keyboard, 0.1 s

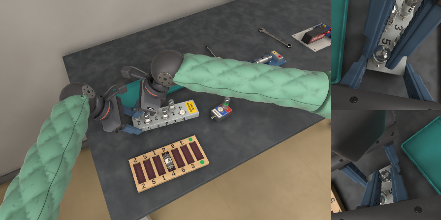R -116 530 373, -52 86 0, -2 -1 100, 17. L -126 574 358, 55 82 16, 28 0 -96, 60. Camera 1396, -4 82 58, 100 5 0

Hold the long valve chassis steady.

R> x8 L> x6
